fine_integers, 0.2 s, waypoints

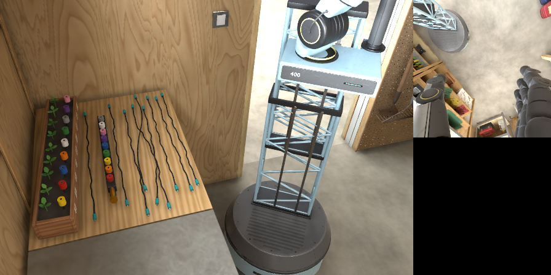R 194 536 1295, 0 0 -100, 0 100 0, 152, tips 0 -92 176, 30 90 178, 0 90 178, -30 90 178. Base. Camera 1429 -1 2073, -72 -22 -66, -31 95 2
19428,53648,129486,-1,-31410,10,15230,0,-9234,17605,3034,9014,17823,0,9014,17823,-3034,9014,17823,0,0,0

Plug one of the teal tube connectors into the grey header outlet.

19391,53643,129492,0,-31416,6,15230,0,-9233,17606,3034,9011,17824,0,9011,17824,-3034,9011,17824,5112,-1,3
